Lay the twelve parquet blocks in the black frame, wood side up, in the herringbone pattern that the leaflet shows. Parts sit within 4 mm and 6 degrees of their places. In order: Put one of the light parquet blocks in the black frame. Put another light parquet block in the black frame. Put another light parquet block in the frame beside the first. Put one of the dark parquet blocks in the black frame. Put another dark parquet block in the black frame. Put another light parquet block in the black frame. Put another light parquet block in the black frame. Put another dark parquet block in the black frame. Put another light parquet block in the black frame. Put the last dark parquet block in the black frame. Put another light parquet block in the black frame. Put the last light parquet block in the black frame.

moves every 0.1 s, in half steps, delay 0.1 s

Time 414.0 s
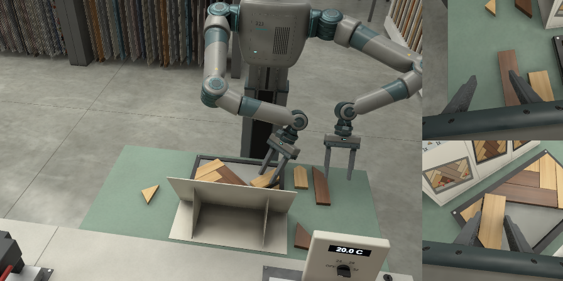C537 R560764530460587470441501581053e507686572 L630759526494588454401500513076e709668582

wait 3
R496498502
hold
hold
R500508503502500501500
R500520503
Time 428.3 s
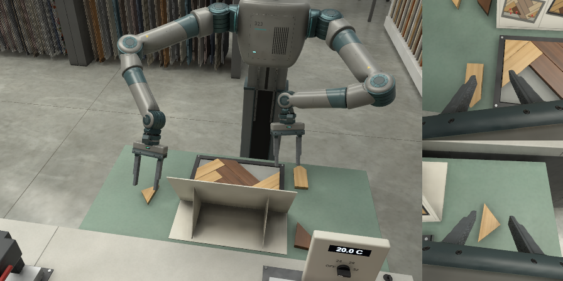C537 R440765518485587452405500530076e421664620 L587758543501588453400500499077e666669554

L568530498500524500500e588494535
L542532498
L523530500
L512522502
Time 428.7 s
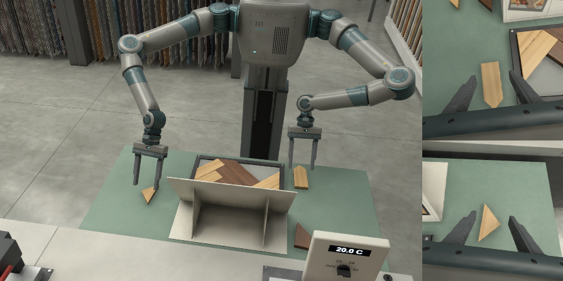C537 R440765518485587452405500530076e421664620 L598762542495588453401500512077e678669558

hold
L503504503
hold
hold
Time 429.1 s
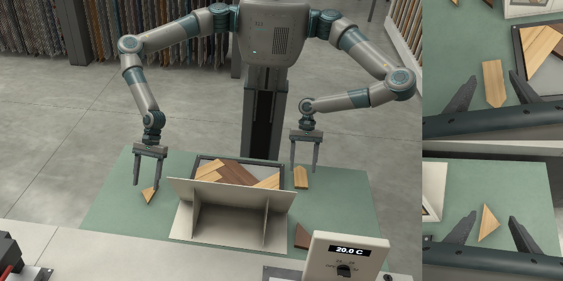C537 R440765518485587452405500530076e421664619 L599765542495588453401500512077e678670559

hold
hold
L499498502
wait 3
L502498501
hold
hold
L502516501500502500500
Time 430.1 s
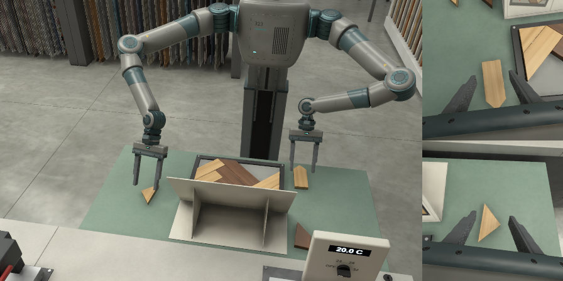C537 R440765518485587452405500530076e421664619 L598764542495588453401500512077e678670559

L503532500
L504544501
L503542500e493524502
L502534501
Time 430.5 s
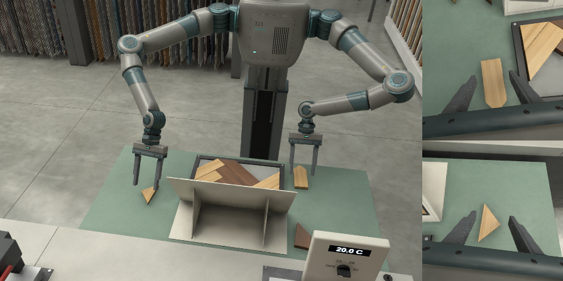C537 R440765518485587452405500530076e421664619 L598770542494588453401500512077e677673559

L500522503
L502512501
hold
L502502501502500501500
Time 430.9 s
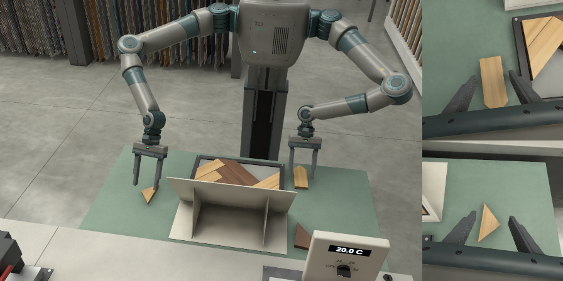C537 R440765518485587452405500530076e421664619 L598773542494588453401500513077e677675560

L500500503502500501473
hold
hold
hold
